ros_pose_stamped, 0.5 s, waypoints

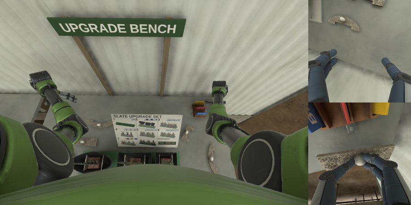R 500 -463 69, 9 -33 -94, 99 -9 12, 16, tips 0 -19 145, 12 16 146, -12 15 146. L 471 592 199, -4 -27 -96, -13 96 -27, 107, tips 0 63 145, 12 -62 147, -12 -62 147. Base. Camera 96 2 997, 43 1 -90, 2 -100 0
right_pose: {position: {x: 0.5000, y: -0.4627, z: 0.0693}, orientation: {x: 0.735, y: 0.656, z: -0.078, w: 0.153}}
right_gripper: {position: 0.0165}
right_thumb: {thumb_x: 0.0000, thumb_y: -0.0185, thumb_z: 0.1446}
right_index: {index_x: 0.0115, index_y: 0.0156, index_z: 0.1462}
right_middle: {middle_x: -0.0115, middle_y: 0.0146, middle_z: 0.1464}
left_pose: {position: {x: 0.4706, y: 0.5920, z: 0.1988}, orientation: {x: 0.060, y: -0.988, z: 0.137, w: 0.026}}
left_gripper: {position: 0.1072}
left_thumb: {thumb_x: 0.0000, thumb_y: 0.0626, thumb_z: 0.1452}
left_index: {index_x: 0.0115, index_y: -0.0616, index_z: 0.1470}
left_middle: {middle_x: -0.0115, middle_y: -0.0618, middle_z: 0.1465}
base: {forward: 0.0000, left: 0.0000, turn_left: 0.000}

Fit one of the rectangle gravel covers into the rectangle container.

right_pose: {position: {x: 0.5020, y: -0.4647, z: 0.0793}, orientation: {x: 0.740, y: 0.649, z: -0.083, w: 0.156}}
right_gripper: {position: 0.0019}
right_thumb: {thumb_x: 0.0000, thumb_y: -0.0065, thumb_z: 0.1406}
right_index: {index_x: 0.0115, index_y: 0.0055, index_z: 0.1422}
right_middle: {middle_x: -0.0115, middle_y: 0.0046, middle_z: 0.1424}
left_pose: {position: {x: 0.4714, y: 0.5913, z: 0.1988}, orientation: {x: 0.060, y: -0.988, z: 0.137, w: 0.026}}
left_gripper: {position: 0.1075}
left_thumb: {thumb_x: 0.0000, thumb_y: 0.0621, thumb_z: 0.1450}
left_index: {index_x: 0.0115, index_y: -0.0615, index_z: 0.1470}
left_middle: {middle_x: -0.0115, middle_y: -0.0626, middle_z: 0.1460}
base: {forward: 0.0002, left: 0.0000, turn_left: 0.000}
